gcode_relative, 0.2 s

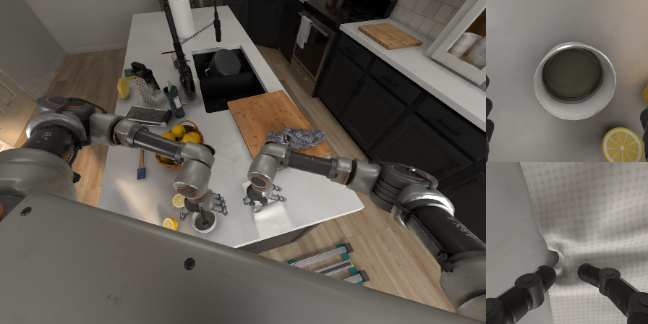R 388 30 47, -1 -1 -100, 51 -86 0, 18, tips 0 -19 145, 23 102 129, 0 17 147, -23 102 129. L 283 206 96, -3 5 -100, -51 86 6, 126, tips 0 76 145, 23 -74 146, 0 -74 147, -23 -75 147. Base. Head 15 56. Camera 119 18 723, 54 14 -83, 26 -97 0

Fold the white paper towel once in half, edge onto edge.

T1 G91 G1 X-0.1 Y0.5 Z-2.5 A0.0 B0.0 C0.0 S17.5
